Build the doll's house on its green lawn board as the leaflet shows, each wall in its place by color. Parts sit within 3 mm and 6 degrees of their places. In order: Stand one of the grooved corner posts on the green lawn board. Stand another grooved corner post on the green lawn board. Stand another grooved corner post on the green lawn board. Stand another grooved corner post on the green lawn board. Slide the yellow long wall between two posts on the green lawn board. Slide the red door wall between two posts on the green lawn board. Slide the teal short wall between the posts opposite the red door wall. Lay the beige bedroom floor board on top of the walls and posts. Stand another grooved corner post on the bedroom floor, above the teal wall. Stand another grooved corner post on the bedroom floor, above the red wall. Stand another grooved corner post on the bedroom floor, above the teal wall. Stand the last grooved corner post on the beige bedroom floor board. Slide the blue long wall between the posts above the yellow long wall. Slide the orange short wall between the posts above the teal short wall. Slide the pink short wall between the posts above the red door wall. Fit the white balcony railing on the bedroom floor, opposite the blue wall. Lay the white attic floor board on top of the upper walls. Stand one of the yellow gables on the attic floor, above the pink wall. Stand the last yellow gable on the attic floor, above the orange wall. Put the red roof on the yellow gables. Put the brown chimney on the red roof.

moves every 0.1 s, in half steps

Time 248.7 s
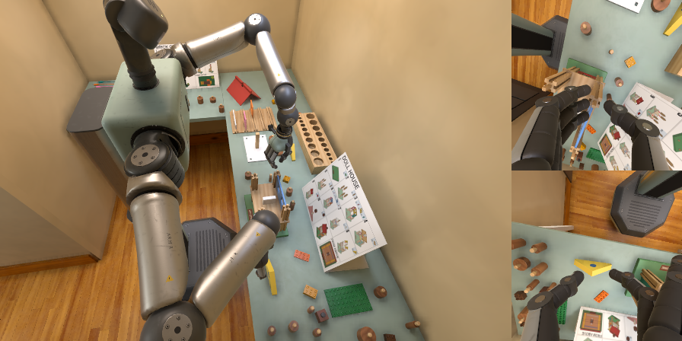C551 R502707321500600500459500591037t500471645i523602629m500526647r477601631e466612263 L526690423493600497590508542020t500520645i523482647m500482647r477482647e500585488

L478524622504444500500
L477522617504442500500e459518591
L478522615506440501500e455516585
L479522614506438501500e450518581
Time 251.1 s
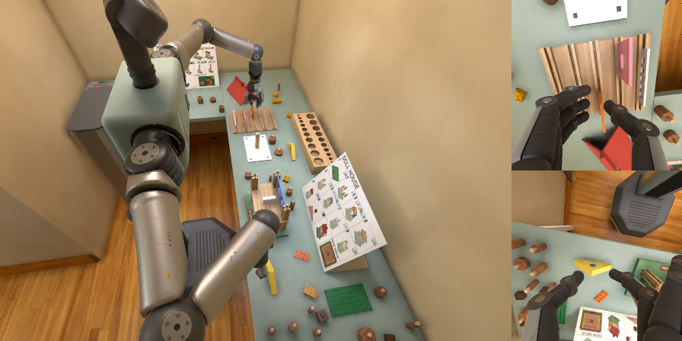C551 R502707321500600500459500591037t500471645i523602629m500526647r477601631e466612263 L501720569499600500400499501020t500520645i523482647m500482647r477482647e441612547

L490510561501476498500
L491508549501482498500
L493506534501488498500
L494504524501492498500
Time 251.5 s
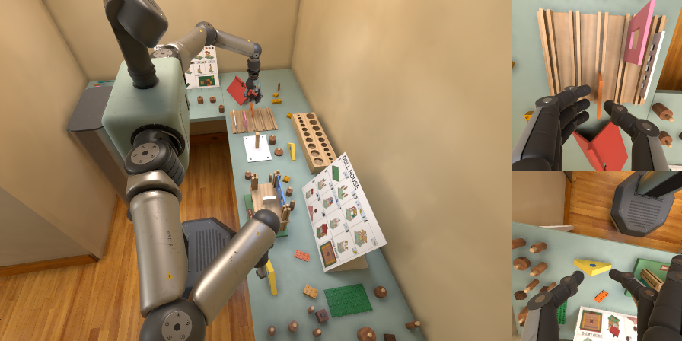C551 R502707321500600500459500591037t500471645i523602629m500526647r477601631e466612263 L499723580500600500401500486020t500520645i523482647m500482647r477482647e444614546

L495500511502496501500
L497498503
hold
hold
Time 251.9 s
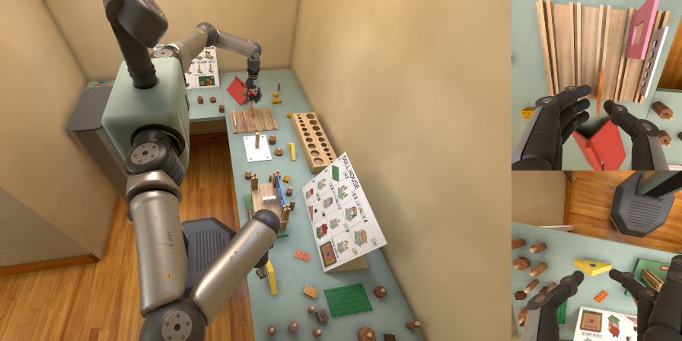C551 R502707321500600500459500591037t500471645i523602629m500526647r477601631e466612263 L499723582499600501401499484020t500520645i523482647m500482647r477482647e445615546

hold
hold
L499498497
L500498496
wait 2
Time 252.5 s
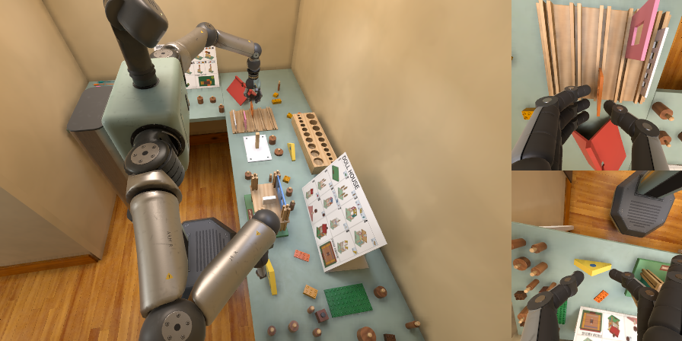C551 R502707321500600500459500591037t500471645i523602629m500526647r477601631e466612263 L499723582499600501401499484020t500520645i523482647m500482647r477482647e445615546

L491516496499500497500
L487534494
L488538497
L496532498
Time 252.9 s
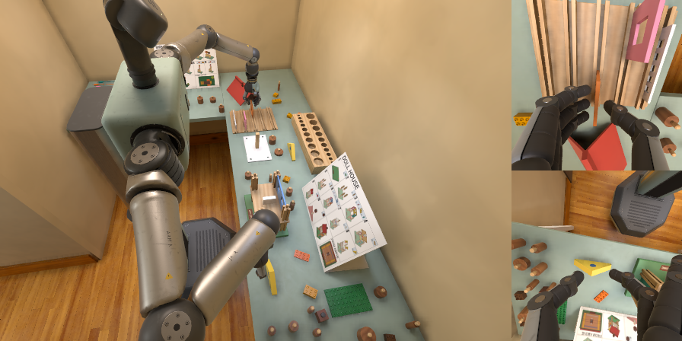C551 R502707321500600500459500591037t500471645i523603629m500526647r477601631e466612263 L497730581500600500401500484020t500520645i523482647m500482647r477482647e444617546

L499524497
L499514497
hold
hold
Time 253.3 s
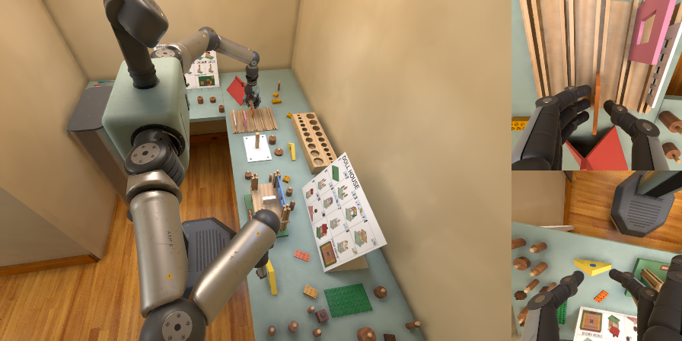C551 R502707321500600500459500591037t500471645i523603629m500526647r477601631e466612263 L497733581500600500401500484020t500520645i523482647m500482647r477482647e446619545

L498498499
hold
Lt500499500i500502500m500502500r500502500
L498498505t500495500i500505500m500505500r500505500
L495498511i500505500m500505500
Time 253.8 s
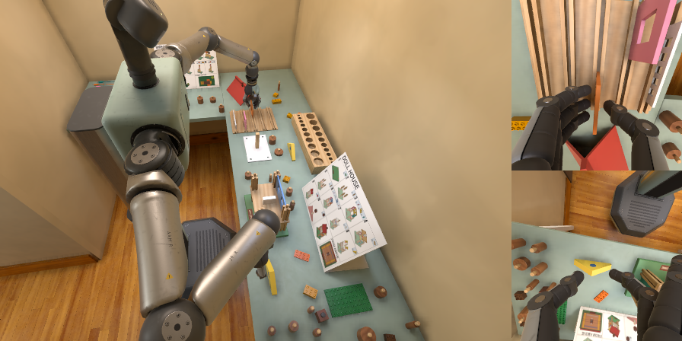C551 R502707321500600500459500591037t500471645i523602629m500526647r477601631e466612263 L497733582500600500401500484017t500518645i523484647m500484647r477484647e446619545

Lt500495500i500505500m500505500r500505500
Lt500495500i500505500m500505500r500505500
Lt500495500i500505500m500505500r500505500
L498496499t500495500i500505500m500505500r500505500
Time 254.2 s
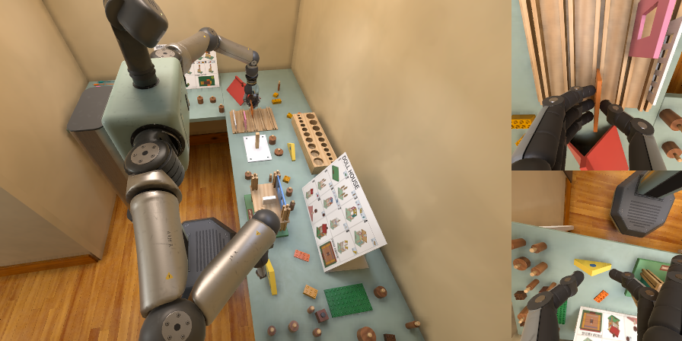C551 R502707321500600500459500591037t500471645i523602629m500526647r477601631e466612263 L497733583500600500401500484007t500513645i523489647m500489647r477489647e446619545

Lt500495500i500506500m500506500r500505500
Lt500499499i500501499m500501499r500501499
Lt500489495i500506497m500505497r500505497
Lt500479489i500510495m500510495r500510495
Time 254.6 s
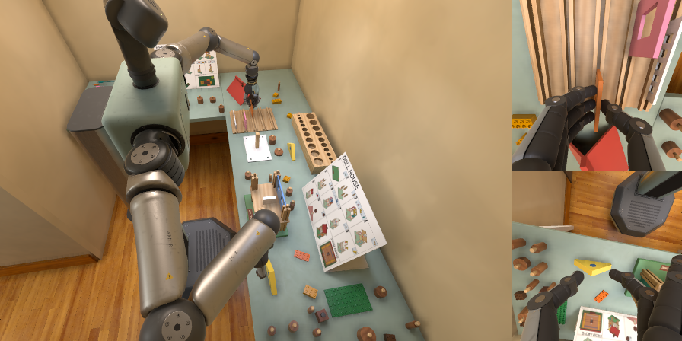C551 R502707321500600500459500591037t500471645i523602629m500526647r477601631e466612263 L497733583500600500401500484003t500512645i523492647m500492647r477492647e446619545

Lt500474484i500514493m500514493r500514493
L499494497t500475485r500513494
L497468497i500515493r500514494
L499442488500502500500t500476486m500514494
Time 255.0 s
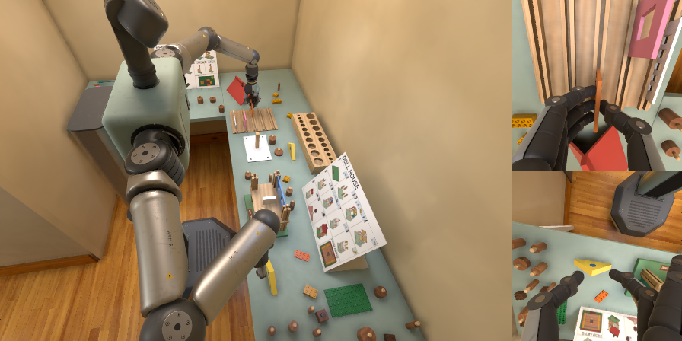C551 R502707321500600500459500591037t500471645i523603629m500526647r477601631e466612263 L497732583500600500401500484000t500510644i523492647m500492646r477492646e445618545

L506434457500508500500
L513440423500512500500
L518450403500516500500
L522458394497518501500e490482502
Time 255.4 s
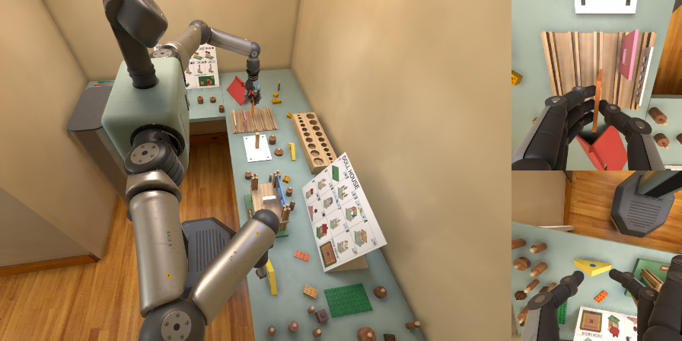C551 R502707321500600500459500591037t500471645i523602629m500526647r477601631e466612263 L500718568501600500400501492000t500510644i523492647m500492646r477492646e437613548

L522462394497520501500e504482502
L522462394498520499500e506486501
L519462390498522499500e512488499
L518462392498524499500e522488495
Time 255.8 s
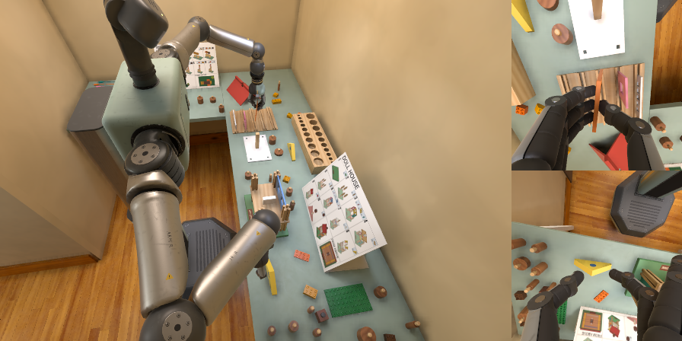C551 R502707321500600500459500591037t500471645i523603629m500526647r477601631e466612263 L505710545501600499400501508000t500510644i523492647m500492646r477492646e437609548

L520462393498524499500e532486493
L521462391498524499500
L521462391497524501500
L521462391497526501500
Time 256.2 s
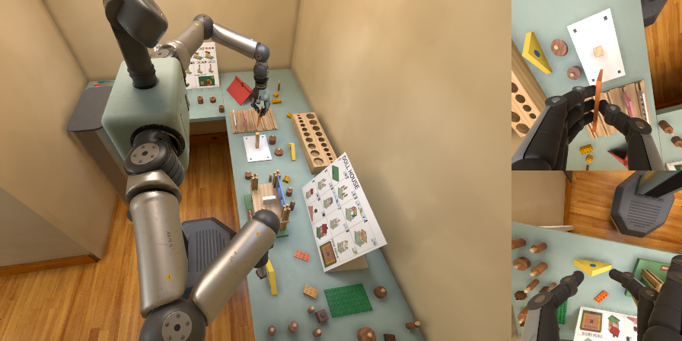C551 R502707321500600500459500591037t500471645i523602629m500526647r477601631e466612263 L511702521501600498403502526000t500510644i523492647m500492646r477492646e445606546

L520462393498526499500e558476478
L520462393499526497500e563462472
L519462395498526499500e569460465
L520462393498526499500e572456458
